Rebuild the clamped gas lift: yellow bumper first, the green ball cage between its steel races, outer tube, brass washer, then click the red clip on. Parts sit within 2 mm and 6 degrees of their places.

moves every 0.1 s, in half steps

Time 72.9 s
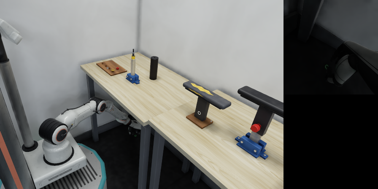C533 R503855626504600501591496541011t525543654i525589656m509562605r486557594l470555584e434719544

R500522500
R500516500
R500510500
hold
hold
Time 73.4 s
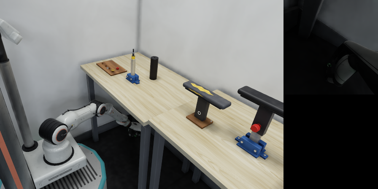C533 R503859626504600501591496541012t525543654i525590657m509562606r486557594l470556585e434724543

hold
hold
R500500500
R500502500
R500504500
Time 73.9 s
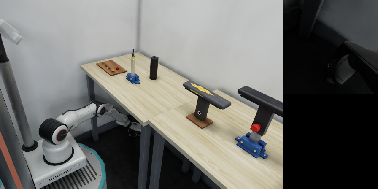C533 R503860626504600501591496541012t525543654i525590657m509562606r486557594l470556585e434724543

R501504502
R500502500
R500502500
R500502500
hold
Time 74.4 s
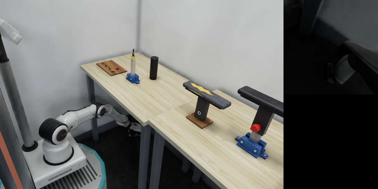C533 R503861626504600501591496541012t525543654i525590657m509562606r486557594l470556585e434726543

R500500500
hold
R499500498
R499498498t500501500
Ri499500500
R500498500
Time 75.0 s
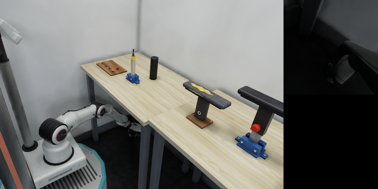C533 R503861626504600501591496541011t525543654i525590657m509562606r486557594l470556585e434726543

hold
hold
hold
R499496498t500505500i501495500
R499494498
Ri501495500
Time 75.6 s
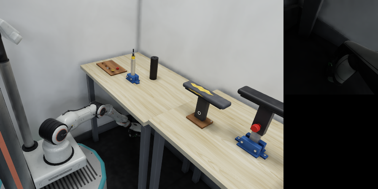C533 R503861626504600501591496541005t525547654i525586657m509562606r486557594l470556585e434726543

Rt500502500i500495500
Rt500498500i500499500
Rt500500499i500498498m500500499r500500499l500500499
Rt500503498i500496497m500500496r500500496l501500496
Rt501507497i501493497m500499495r500500496
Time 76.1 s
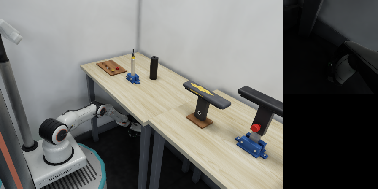C533 R503861626504600501591496541005t524547654i525584656m509562604r486557592l470556583e434726543

Rm500500495r500500496l501501496
Rt501505498i501495498m500500495r500500496l501501496
Rt500503499i500497499m500500496r500501496
Rm500500496r500501496l500501497
Rt500504499i500496499m500501496r500501497l500501497
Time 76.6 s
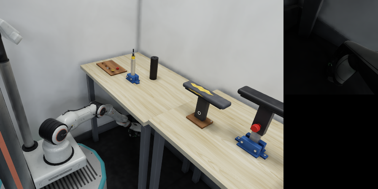C533 R503861626504600501591496541004t524547654i525584657m509561596r486558586l470557577e434726543

R500494500i501496498r500501497
R499492498t501505498i501495498m500501497r499501497l500501498
R500486500m500501497r499501497l500501498
R500482500m500501497r500502498l500501498
R500480500
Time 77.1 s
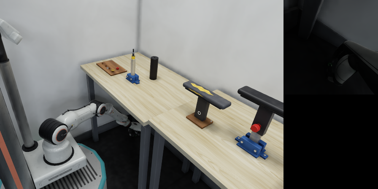C533 R503858626504600502591496541005t524547655i526583657m509563591r486559581l469559573e434723544

R497482499r500502499
R500482500
R500486500
R499492498
hold
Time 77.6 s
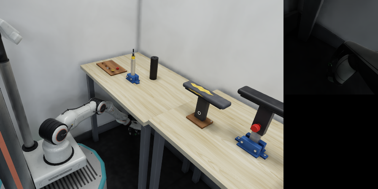C533 R502855625504600501591496541005t524547655i526583657m509563590r486561580l469559573e434719544

hold
hold
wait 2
B495499500
B486496500
B475493500
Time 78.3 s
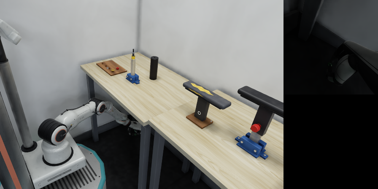C533 R501855624504600501591496541005t524547655i526583657m509563590r486561580l469559573e433719542

B465490500
B457489500
R500498500502500499500 B450487500
B443485501
B439483501
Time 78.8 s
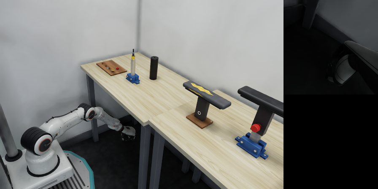C533 R485855604504600502591496541005t524547655i526583657m509563590r486561580l469559573e417719523

B435482500
B434483500
B436483500
B437483500
B440484500
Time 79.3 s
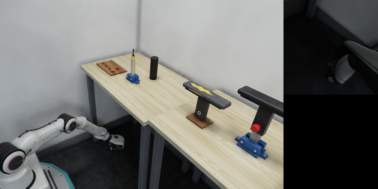C533 R463855575504600502591496541005t524547655i526583657m509563590r486561580l469559573e395719494

B445485501
B451487501
B460489500
B469492500
B478494500
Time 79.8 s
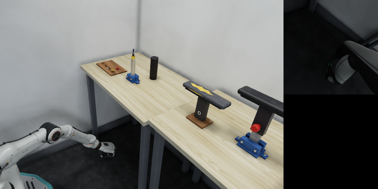C533 R447855556504600502591496541005t524547655i526583657m509563590r486561580l469559573e379719474

B488497500
hold
hold
hold
hold
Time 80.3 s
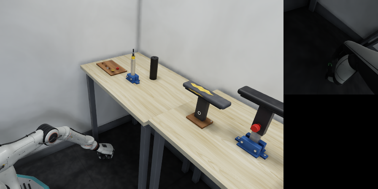C533 R445855553504600502591496541005t524547655i526583657m509563590r486561580l469559573e378719471

R497488497
R494478494
R489462491
R485450486
R480432479t501506498r499500499
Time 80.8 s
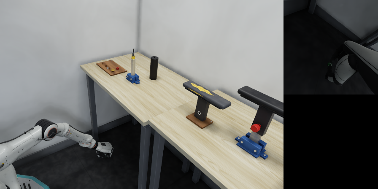C533 R443848551504600502591495541005t524547655i526583657m509563590r486561580l469559573e377709472

R478416472t501507497i501494497m500500499
R475404464498502501500t501508497i501493497
R474400460t501509496i501492496r500501499
R475398458t501510496i502491496
R479400456t501511495i502490495
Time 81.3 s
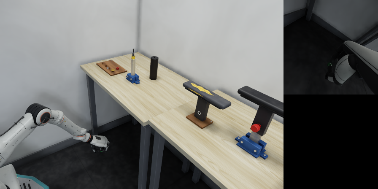C533 R437823543505600503591494541005t524547655i525583657m509563589r486561580l469559573e374680468

R480402454499502503500
R482400453
R485400454
R485398454
R485398454497502503500
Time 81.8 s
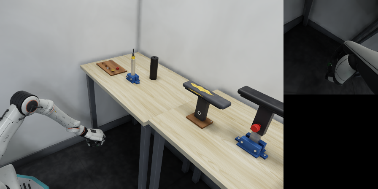C533 R432797531505600503592494540005t524547655i526583657m509563589r486561580l469559573e368654456

R487396456
R490398459
R490396459
R491396461
R492398463496502501500
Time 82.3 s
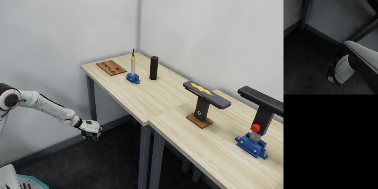C533 R429769520505600503592495539005t524547655i526583657m509563589r486561580l469559573e359635437

R493396466
R492394469
R492392471
R493392473
R496390474
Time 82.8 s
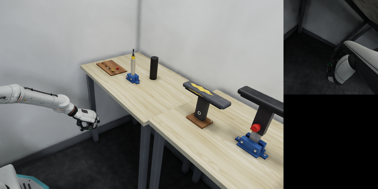C533 R427741512505600502592495538005t524547655i526583657m509563589r486561580l469559573e348625419

R497390478
R496388482
R495390485
R496388487
R496392489
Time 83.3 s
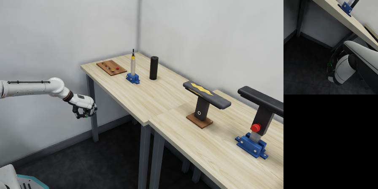C533 R426712507505600502592495538005t524547655i526583657m509563589r486561580l469559573e340621405

R497404492
R499422496
R499446498
R499460498
R499480498t502510496i501491495m500501500
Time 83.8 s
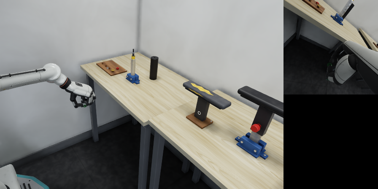C533 R426694506504600502592496538005t524547655i526583657m509563589r486561580l469559573e338621402

Rt502507497i501494497l500500499
Rt502505498i501495498
hold
R500498500l501500500
R500494500
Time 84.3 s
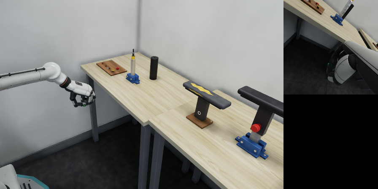C533 R426693506504600501592496538006t525547655i525583657m509564589r486561579l468559572e338621402

R499488498e499490498
R499482498e499480498
R499474498e500472500
R499468498e500468500
R500460500e500462500
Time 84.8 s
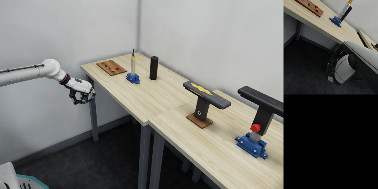C533 R426687506504600501592496538006t525547655i525583657m509564589r486561579l469559572e338615402

R500456500e500460500
R499448498e499458498
R499448498e499458498
R499452498e499458498
R499458498e500458500
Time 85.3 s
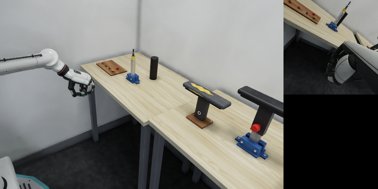C533 R425674506504600501592496538006t525547655i525583657m509564589r486561579l469559572e338604402

R499460498e500458500
R502456499e500458500
R502454499e500458500
R499456498e499458498
R499458498e499458498
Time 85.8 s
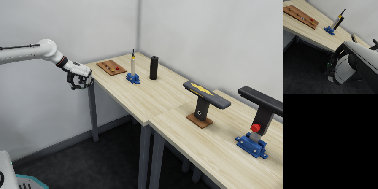C533 R426663506504600501592496538006t525547655i525583657m509564589r486561579l469559572e338593402

R499460498e499458498
R499456498e499458498
R499458498e500460500
R499458498e500460500
R499460498e500460500
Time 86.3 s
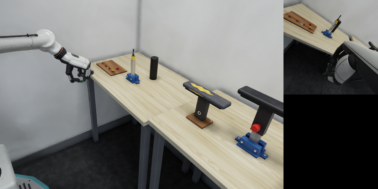C533 R425652506504600501592496538006t525547655i525583657m509564589r486561579l469559572e338581402

R499460498e500460500
R500460500e500460500
R502456499e500460500
R501456497e499460498
R499458498e499460498
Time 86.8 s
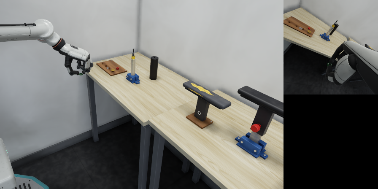C533 R426641506504600501592496538006t525547655i525583657m509564589r486561579l469559572e338571402

R499460498e499460498
R499460498e500458500
R499458498t500505498e499458498
R499456498e499460498
R499460498e499460498
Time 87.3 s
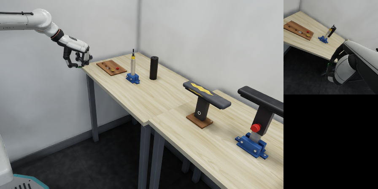C533 R426630506504600501592496538006t525547655i525583657m509564589r486561579l469559572e338560402

R499458498e500458500
R499456498e500458500
R499456498e500458500
R501458497e500458500
R501460497e500458500
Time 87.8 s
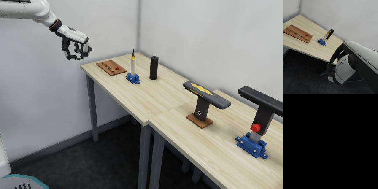C533 R426619506504600501592496538006t525547655i525583657m509564589r486561579l469559572e338548402

R499456498e500458500
R499456498e499458498
R499456498e499458498
R499460498e500458500
R499464498e500458500
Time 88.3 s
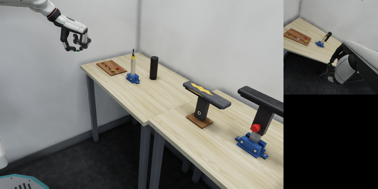C533 R426608506504600501592496538006t525547655i525583657m509564589r486561579l469559572e338537402

R499470498e500462500
R499480498e500474500
R499488498e500486500
hold
R501494497502500499500
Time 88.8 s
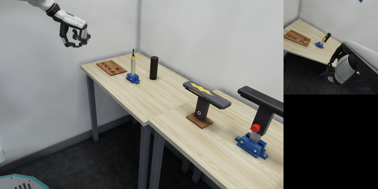C533 R425603506504600501592496538006t525547655i525583657m509564589r486561579l469559572e338531402

hold
hold
hold
hold
R499498498 B505498502
B512494506
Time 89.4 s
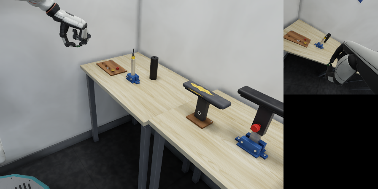C533 R426603506504600502592495538006t525547655i525583657m509564589r486561579l469559572e338531402

B522489511
B530484515
B538480519
B544477523
B550475526
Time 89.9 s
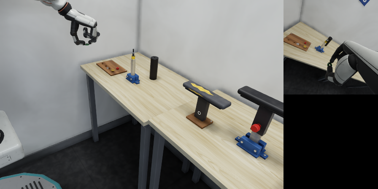C533 R437603516504600502590495544006t525547655i525583657m509564589r486561579l469559572e356531406

B555473528
B559471530
B560470531
B562469532
B561469531
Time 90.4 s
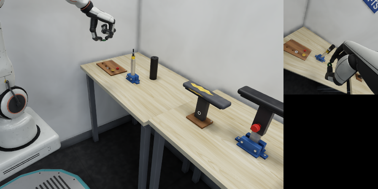C533 R456603536504600503584495554006t525547655i525583657m509564589r486561579l469559572e388531418

B560470530
B556472528
B552474526
B546477524
B540480521
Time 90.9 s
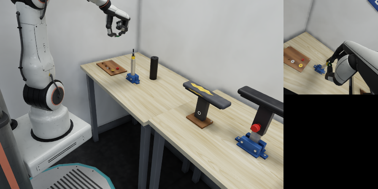C533 R473603556503600503578496562006t525547655i525583657m509564589r486561579l469559572e417531432

B531484516
B524487512
B515492508
B507497504
hold
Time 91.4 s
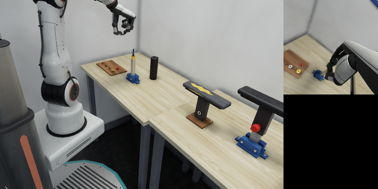C533 R478603564503600503576496565006t525547655i525583657m509564589r486561579l469559572e427531438

hold
hold
hold
R509502495
R518510492
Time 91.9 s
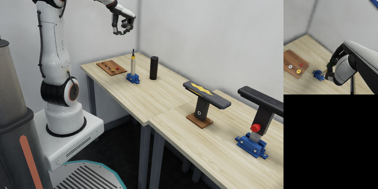C533 R478603564503600503576495565006t525547655i525583657m509564589r486561579l469559572e427531438

R532518487
R543526484
R555536482
R561544480t499506498i501494497
R549540482500500500500t499507497i501493496
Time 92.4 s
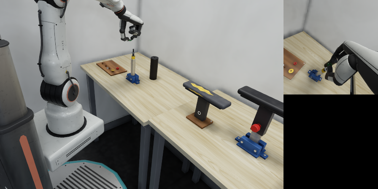C533 R490612560503600503575496565006t524547655i525583657m509564589r486561579l469559572e429531439

R532528487t500508497i501492496
R516518492t501509496i502491495
R505510496t502510496i502490495
R501504497t502509496i502491495
Rt501506498i501494497
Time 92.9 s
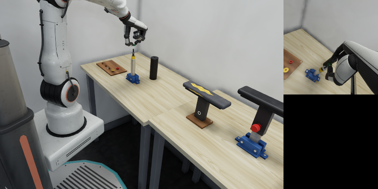C533 R495617559503600503575496566006t524547655i526583657m509564589r486561579l469559572e430531440

Rt501505498i501495498
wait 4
R499498498
hold
hold
R499506498
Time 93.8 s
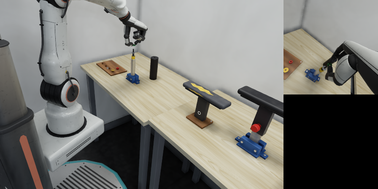C533 R495617559503600503575496565006t524547655i526583657m509564589r486561579l469559572e430531440

R497512499
R497516499
R497516499
R499514498
R500508500
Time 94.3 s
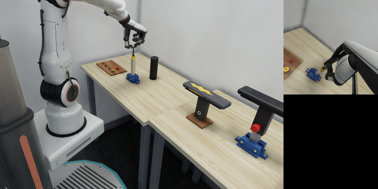C533 R494621559503600503575496566006t524547655i526583657m509564589r486561579l469559572e430531441

R499502498
hold
hold
hold
R502500499
hold
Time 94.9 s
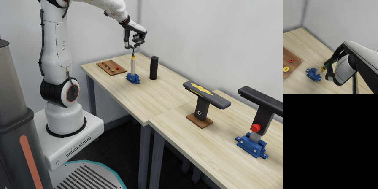C533 R494622559503600503575496566006t524547655i526583657m509564589r486561579l469559572e430531441

hold
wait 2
R499500498
hold
R499502498
hold
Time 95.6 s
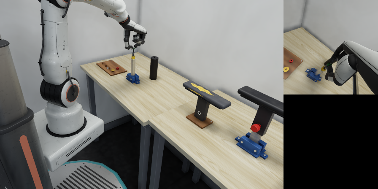C533 R494622559503600503575496565006t524547655i526583657m509564589r486561579l469559572e430531441

R502502499
hold
hold
R499498498
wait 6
R499500498
hold
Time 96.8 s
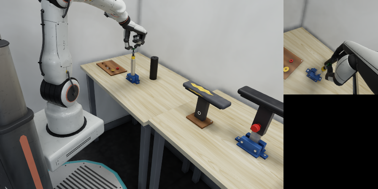C533 R495623559503600503575496565006t524546655i526583657m509564589r486561579l469559572e430531442

R499502498
Rt502506498i500496498
R499502498
R499502498
R499504498
